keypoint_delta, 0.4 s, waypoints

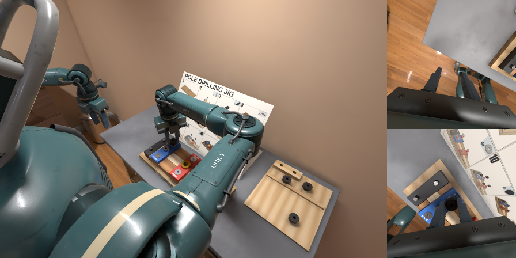R -96 528 533, 0 100 0, 92 0 39, 27. L -390 475 587, -1 100 0, 88 0 -47, 47. Base. Camera 618, -2 66 75, 100 2 0

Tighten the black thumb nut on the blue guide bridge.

R501499501524501526474501472 L500499500500501501500500501 B500500500
